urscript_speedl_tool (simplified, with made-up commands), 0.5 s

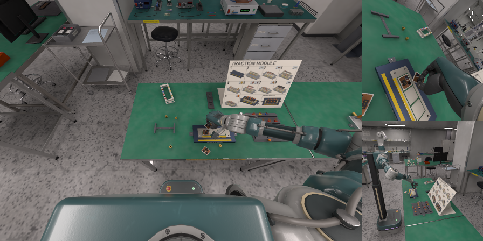R 166 621 324, 3 100 8, -55 -5 83, 0, tips 15 34 124, 16 56 125, 7 44 71, -10 41 63, -21 39 57. Base. Head 0 60. Camera 690, 0 87 50, 100 0 0

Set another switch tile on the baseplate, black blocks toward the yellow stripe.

speedl(in_tool([-0.005, -0.038, 0.000, 0.05, -0.04, 0.49]), a=5)
rq_move(255)
set_thumb([0.000, 0.000, 0.000])
set_index([0.000, 0.000, 0.000])
set_middle([0.000, 0.000, 0.000])
set_ring([0.000, 0.000, 0.000])
set_little([0.000, 0.000, 0.000])
set_base([0.000, 0.000, 0.000])
set_head([0.00, 0.00])
